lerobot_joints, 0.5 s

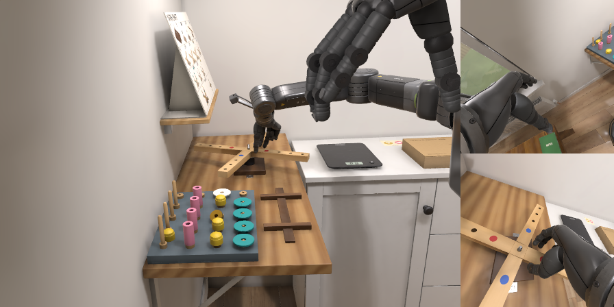R joints 93 65 -94 77 -126 97 -53, 501 -584 86, 20 -8 -98, -36 -93 0, 44, tips 15 17 124, 24 75 126, 6 76 125, -10 41 58, -22 41 53. L joints 11 127 32 102 120 -80 30, 366 328 443, 0 0 -100, -100 0 0, 96, tips 15 12 123, 21 -106 124, 4 -106 125, -13 -107 122, -28 -104 102. Torso joints 263. Base. Camera 472 685 526, 10 -93 -34, -100 -8 -5
{"right_j1.pos": 93.1, "right_j2.pos": 64.6, "right_j3.pos": -94.1, "right_j4.pos": 77.0, "right_j5.pos": -126.2, "right_j6.pos": 97.3, "right_j7.pos": -53.4, "right_grip.pos": 46, "right_thumb_x.pos": 14.8, "right_thumb_y.pos": 16.6, "right_thumb_z.pos": 124.4, "right_index_x.pos": 23.8, "right_index_y.pos": 74.8, "right_index_z.pos": 125.9, "right_middle_x.pos": 6.5, "right_middle_y.pos": 76.2, "right_middle_z.pos": 125.2, "right_ring_x.pos": -10.2, "right_ring_y.pos": 41.2, "right_ring_z.pos": 58.4, "right_little_x.pos": -22.1, "right_little_y.pos": 40.5, "right_little_z.pos": 52.7, "left_j1.pos": 10.6, "left_j2.pos": 127.4, "left_j3.pos": 32.2, "left_j4.pos": 102.4, "left_j5.pos": 120.5, "left_j6.pos": -80.3, "left_j7.pos": 29.6, "left_grip.pos": 100, "left_thumb_x.pos": 15.0, "left_thumb_y.pos": 12.0, "left_thumb_z.pos": 123.1, "left_index_x.pos": 21.1, "left_index_y.pos": -105.6, "left_index_z.pos": 124.2, "left_middle_x.pos": 4.0, "left_middle_y.pos": -106.2, "left_middle_z.pos": 125.3, "left_ring_x.pos": -12.6, "left_ring_y.pos": -106.9, "left_ring_z.pos": 121.5, "left_little_x.pos": -28.2, "left_little_y.pos": -104.4, "left_little_z.pos": 102.2, "t1.pos": 263.2, "forward.pos": 0.0, "left.pos": 0.0, "turn_left.pos": 0.0}

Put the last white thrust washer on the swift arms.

{"right_j1.pos": 93.7, "right_j2.pos": 64.6, "right_j3.pos": -93.9, "right_j4.pos": 77.1, "right_j5.pos": -126.1, "right_j6.pos": 98.0, "right_j7.pos": -53.8, "right_grip.pos": 46, "right_thumb_x.pos": 15.2, "right_thumb_y.pos": 16.2, "right_thumb_z.pos": 124.3, "right_index_x.pos": 23.7, "right_index_y.pos": 77.1, "right_index_z.pos": 125.9, "right_middle_x.pos": 6.4, "right_middle_y.pos": 75.8, "right_middle_z.pos": 125.2, "right_ring_x.pos": -10.1, "right_ring_y.pos": 40.4, "right_ring_z.pos": 65.3, "right_little_x.pos": -21.5, "right_little_y.pos": 39.4, "right_little_z.pos": 57.9, "left_j1.pos": 10.6, "left_j2.pos": 127.4, "left_j3.pos": 32.2, "left_j4.pos": 102.4, "left_j5.pos": 120.5, "left_j6.pos": -80.2, "left_j7.pos": 29.6, "left_grip.pos": 100, "left_thumb_x.pos": 15.0, "left_thumb_y.pos": 12.0, "left_thumb_z.pos": 123.1, "left_index_x.pos": 21.1, "left_index_y.pos": -105.6, "left_index_z.pos": 124.2, "left_middle_x.pos": 4.0, "left_middle_y.pos": -106.2, "left_middle_z.pos": 125.3, "left_ring_x.pos": -12.6, "left_ring_y.pos": -106.9, "left_ring_z.pos": 121.5, "left_little_x.pos": -28.2, "left_little_y.pos": -104.4, "left_little_z.pos": 102.2, "t1.pos": 263.2, "forward.pos": 0.0, "left.pos": 0.1, "turn_left.pos": 0.0}
